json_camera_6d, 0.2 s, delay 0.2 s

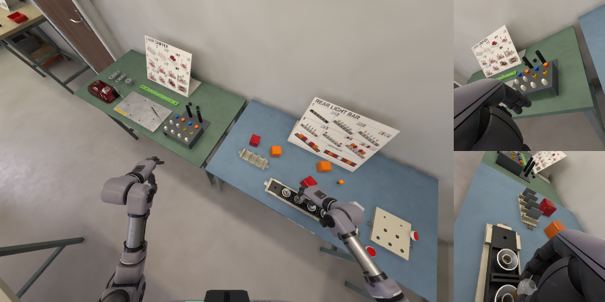R 390 240 775, 1 40 92, -49 -80 35, 16, tips 15 31 124, 22 62 126, 5 62 125, -12 43 55, -28 40 51. L -309 105 677, 0 41 91, 0 91 -41, 96, tips 15 12 123, 26 -105 124, 5 -106 125, -16 -106 122, -40 -102 103. Base. Head 0 66. Camera 892, 0 -41 -91
{"right": {"position": [0.390, 0.240, 0.775], "rotation": [-0.870, 0.454, -0.191, -0.492, -0.795, 0.354], "gripper": 0.016, "thumb": [0.015, 0.031, 0.124], "index": [0.022, 0.062, 0.126], "middle": [0.005, 0.062, 0.125], "ring": [-0.012, 0.043, 0.055], "little": [-0.028, 0.040, 0.051]}, "left": {"position": [-0.309, 0.105, 0.677], "rotation": [1.000, 0.001, -0.001, -0.001, 0.912, -0.410], "gripper": 0.096, "thumb": [0.015, 0.012, 0.123], "index": [0.026, -0.105, 0.124], "middle": [0.005, -0.106, 0.125], "ring": [-0.016, -0.106, 0.122], "little": [-0.040, -0.102, 0.103]}, "base": [0.000, 0.000, 0.000], "head": [0.001, 1.149]}

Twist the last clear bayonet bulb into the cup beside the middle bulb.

{"right": {"position": [0.388, 0.247, 0.787], "rotation": [-0.869, 0.455, -0.196, -0.496, -0.794, 0.353], "gripper": 0.001, "thumb": [0.019, 0.061, 0.111], "index": [0.021, 0.045, 0.119], "middle": [0.005, 0.047, 0.119], "ring": [-0.012, 0.042, 0.056], "little": [-0.027, 0.040, 0.051]}, "left": {"position": [-0.309, 0.105, 0.677], "rotation": [1.000, 0.000, -0.001, 0.000, 0.913, -0.409], "gripper": 0.096, "thumb": [0.015, 0.012, 0.123], "index": [0.026, -0.105, 0.124], "middle": [0.005, -0.106, 0.125], "ring": [-0.016, -0.106, 0.122], "little": [-0.040, -0.102, 0.103]}, "base": [0.000, 0.000, 0.000], "head": [0.001, 1.149]}
